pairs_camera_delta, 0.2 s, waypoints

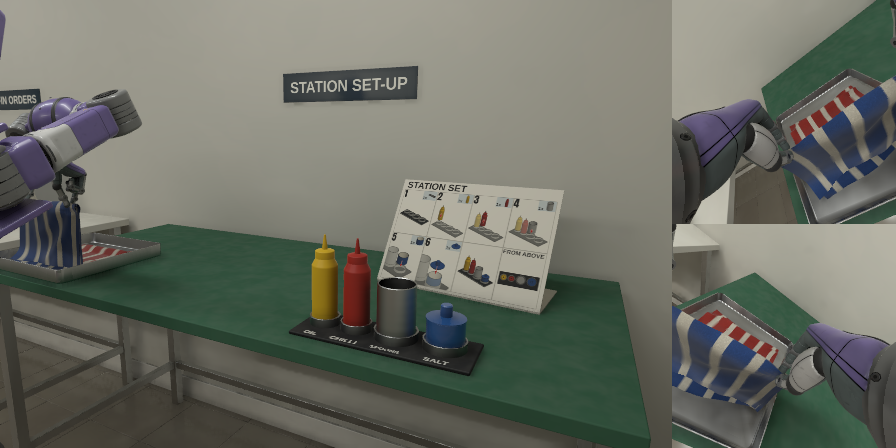R -741 -60 1319, 0 98 18, 46 -16 87, 0, tips 15 39 123, 17 54 124, 7 45 63, -10 43 56. L -931 -80 1415, -1 98 19, -46 16 -87, 0, tips 16 -39 123, 17 -54 124, 7 -45 63, -11 -43 56. Base. Camera 402, 0 -98 -19

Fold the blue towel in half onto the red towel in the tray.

R: position x=+16 y=+24 z=+35 rotation rx=+0.3 ry=+0.0 rz=+0.0 thumb thumb_x=+1 thumb_y=+10 thumb_z=-3 index index_x=+1 index_y=-7 index_z=-3 middle middle_x=+0 middle_y=+0 middle_z=+1 ring ring_x=+0 ring_y=+0 ring_z=+0 | L: position x=+16 y=+23 z=+36 rotation rx=+0.3 ry=+0.0 rz=-0.1 thumb thumb_x=+0 thumb_y=-8 thumb_z=-2 index index_x=+1 index_y=+8 index_z=-3 middle middle_x=+0 middle_y=+0 middle_z=+0 ring ring_x=+0 ring_y=+0 ring_z=+0 | base forward=+0 left=+0 turn_left=+0.0
